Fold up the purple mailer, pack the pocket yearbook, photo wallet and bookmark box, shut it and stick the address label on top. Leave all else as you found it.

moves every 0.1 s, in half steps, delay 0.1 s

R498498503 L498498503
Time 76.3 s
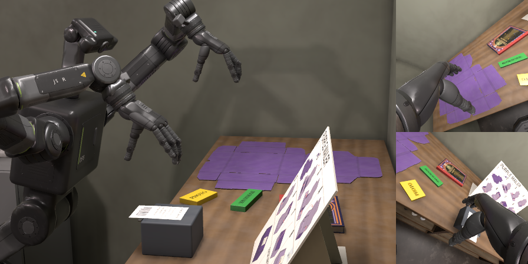C513 R471595603500600500598500481096t515488623i521606624m504606625r487607622l472604602e379559568 L512564697500600500402500519096t515512623i521394624m504394625r487393622l472396602e476544775

R498492503 L498492503
R496480502e495480504 L495480504e511502495
R496466502500500497500e490460507 L492466504500500497500e516496492
R495452504e487440508 L492452504e514486491
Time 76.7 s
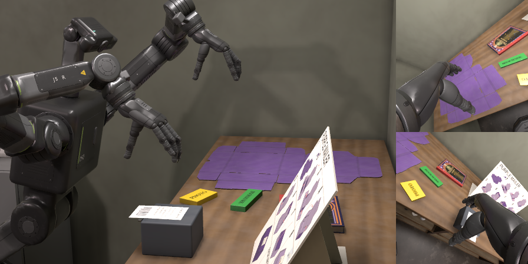C513 R471593603500600501598500481096t515488623i521606624m504606625r487607622l472604602e379558569 L512561697500600500402500519096t515512623i521394624m504394625r487393622l472396602e476544775

R495446504e490430510 L493446502e507476488
R496436502e491424513 L496436502e505470484
R499442502e492430511 L499444502e502468487
R500448503e494436508 L500452503e499468492
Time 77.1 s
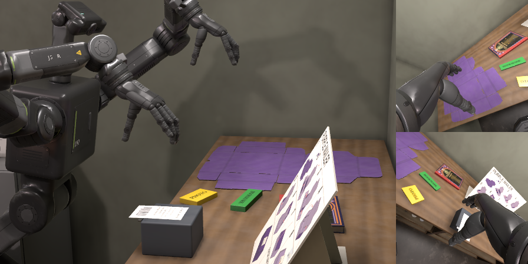C513 R470582603501600500598499481096t515488623i521606624m504606625r487607622l472604602e376544571 L510550698501600500402501519096t515512623i521394624m504394625r487393622l472396602e478539772

R500454503e494438508 L500456503e498468493
R500454503e495440506 L500454503e498468493
R499454502e495442506 L500454503e498468493
R499452502e496442505 L500454503e498468493
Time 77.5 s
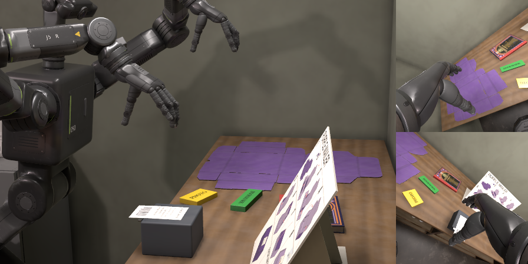C513 R470573603501600501598499481096t515488623i521606624m504606625r487607622l472604602e375532573 L511541697501600500402501519096t515512623i521394624m504394625r487393622l472396602e478533771

R500450503e497440508 L500454503e499466492
R500452503e498442506 L502454501e499468492
R500456503e499444504 L502456501e500468490
R500454503e499444504 L503454502e501468488
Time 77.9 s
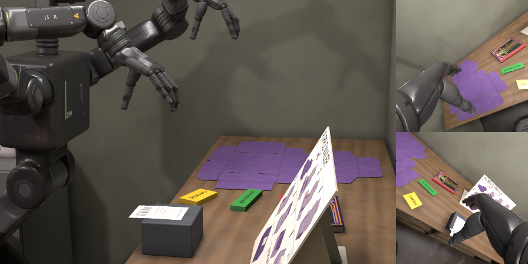C513 R470564603501600500598499481096t515488623i521606624m504606625r487607622l472604602e374520574 L511532697501600500402501519096t515512623i521394624m504394625r487393622l472396602e477526769

R502452501499500502500e501444506 L502454504499500502500e503472490
R502458501e502448504 L502460504e504478488
R502468501e502454501 L502468501e507484490
R500480503e501468498 L502482501e508494489
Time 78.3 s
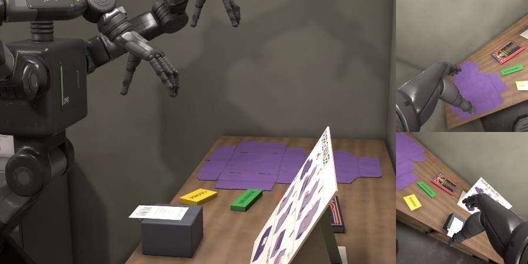C513 R471555603500600500598500481096t515488623i521606624m504606625r487607622l472604602e375509575 L511524697500600500402500519096t515512623i521394624m504394625r487393622l472396602e478521767

R500492503 Le509506491
L500500503
hold
hold
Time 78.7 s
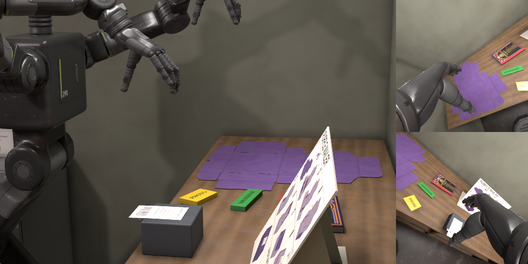C513 R471554603500600500598500481096t515488623i521606624m504606625r487607622l472604602e375505575 L512523697500600500402500519096t515512623i521394624m504394625r487393622l472396602e479521765

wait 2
L502500501500502500500
L508504499500504500500
L520512493497510500500e510522490
L533520485494516501500e516542485
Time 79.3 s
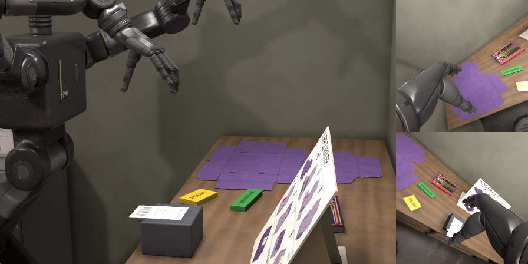C513 R471554603500600500598500481096t515488623i521606624m504606625r487607622l472604602e375505575 L512523697500600500402500520096t515512623i521394624m504394625r487393622l472396602e479521765

L547532480493520500500e520560483
L560544479491524499500e521570481
Re502498501 L570556479490526497500e521584478
L579572483490526497500e518596476
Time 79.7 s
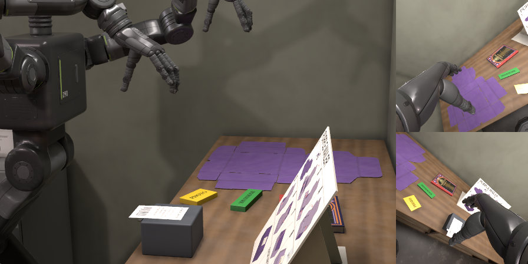C513 R471554603500600500598500481096t515488623i521606624m504606625r487607622l472604602e375505575 L521529692500600496405501532096t515512623i521394624m504394625r487393622l472396602e483531762

L586590491491524496500e513608472
L590608499492520494500e506616472
L591628507495518494500e496622475
L587646519496514495500e488622476
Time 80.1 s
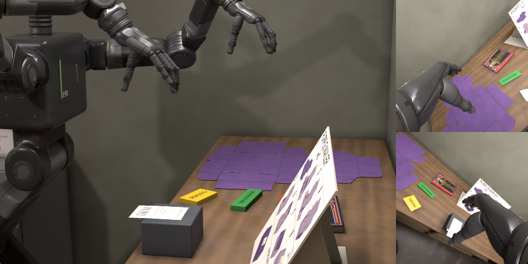C513 R471554603500600500598500481096t515488623i521606624m504606625r487607622l472604602e375505575 L538546689500599489412505548096t515512623i521394624m504394625r487393622l472396602e486551756

L578660529501512496500e478620479
L565672540504510495500e470618480
L548678543507508498500e465608484
L532674548510506500500e461596486
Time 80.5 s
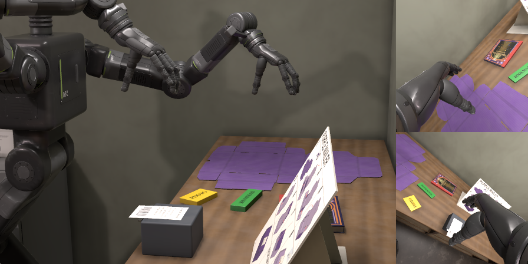C513 R471554603500600500598500481096t515488623i521606624m504606625r487607622l472604602e375505575 L554577694502599489417507556096t515512623i521394624m504394625r487393622l472396602e482575752

R498498503 L519662546512504501500e459582488
L507644545512504501500e461570492
L499618536510504500500e468556494
L494584528507502500500e475540497
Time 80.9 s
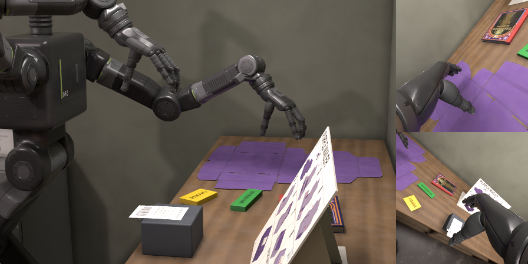C513 R471554603500600500598500481096t515488623i521606624m504606625r487607622l472604602e375505575 L559610703500600496419502559096t515512623i521394624m504394625r487393622l472396602e475591749

L494550518e484524498
L496522509503500500500
hold
hold
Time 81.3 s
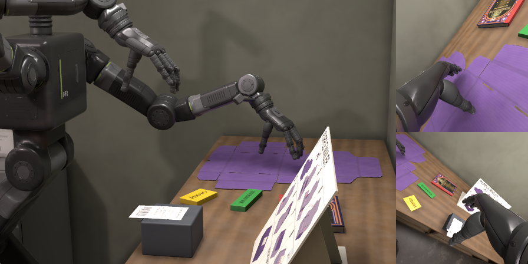C513 R471554603500600500598500481096t515488623i521606624m504606625r487607622l472604602e375505575 L558623707500600500420500560096t515512623i521394624m504394625r487393622l472396602e471597749

hold
hold
L498496503
hold
L496496505
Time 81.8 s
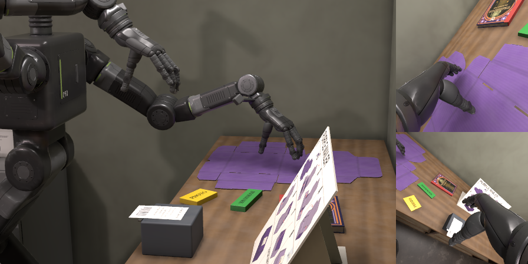C513 R471554603500600500598500481096t515488623i521606624m504606625r487607622l472604602e375505575 L558622707500600500420500560096t515512623i521394624m504394625r487393622l472396602e471597749

hold
hold
hold
B500501501
B501504505
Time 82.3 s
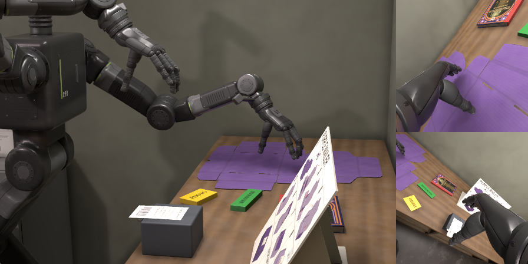C513 R471554603500600500598500481096t515488623i521606624m504606625r487607622l472604602e375505575 L558622707500600500420500560096t515512623i521394624m504394625r487393622l472396602e471597749

B501505507
B501504505
B500502502
B500501502
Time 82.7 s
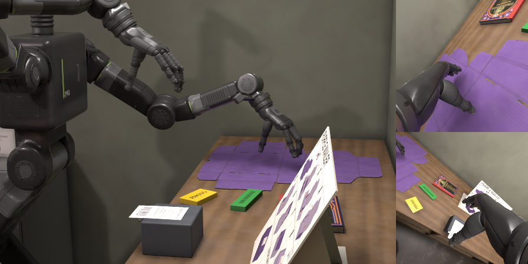C513 R473554606500600500598500483096t515488623i521606624m504606625r487607622l472604602e377505576 L558622711500600500419500559096t515512623i521394624m504394625r487393622l472396602e471597752

B500502503
B501503505
L500498503 B501504506
B501505507
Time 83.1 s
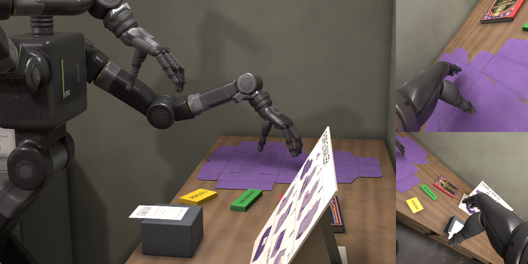C513 R474554607500600500599500484096t515488623i521606624m504606625r487607622l472604602e378505577 L558622713500600500419500558096t515512623i521394624m504394625r487393622l472396602e470597753

B501507508
B501507509
B501508511
B501508511
